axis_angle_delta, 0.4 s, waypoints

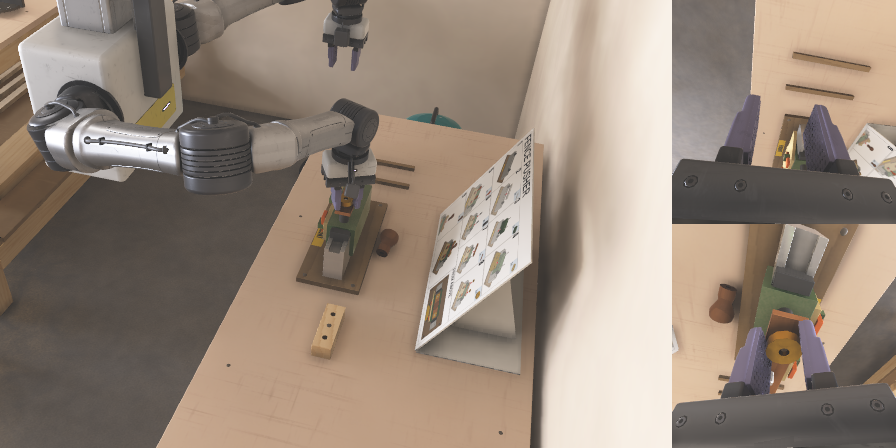R 524 -81 158, 0 0 -100, -90 -44 0, 28. L 420 320 248, 0 0 -100, 100 -1 0, 42. Base. Camera 716 -1164 989, -15 76 -63, 97 24 6

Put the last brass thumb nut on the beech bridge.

right position: 0.0 0.0 -0.2; rotation: -0.01 0.00 -1.00 52.6; gripper: 0.0
left position: 0.0 0.0 0.0; rotation: 0.47 0.00 -0.88 0.2
base: 0.0 0.0 0.0
